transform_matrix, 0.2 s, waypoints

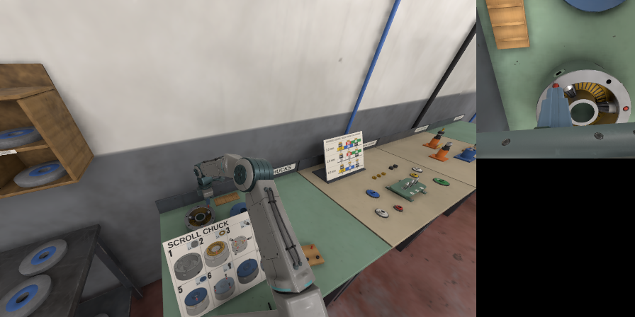R 634 264 106, 0 0 -100, -94 -35 0, 0. Base. Camera 13 144 772, 85 -6 -53, -7 -100 0
matrix: 0.352 -0.936 0.000 0.634 -0.936 -0.352 0.001 0.264 -0.001 -0.001 -1.000 0.106; gripper: 0.000
base: 0.000 0.000 0.000

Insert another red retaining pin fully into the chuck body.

matrix: 0.351 -0.936 0.000 0.634 -0.936 -0.351 0.001 0.264 -0.001 0.000 -1.000 0.098
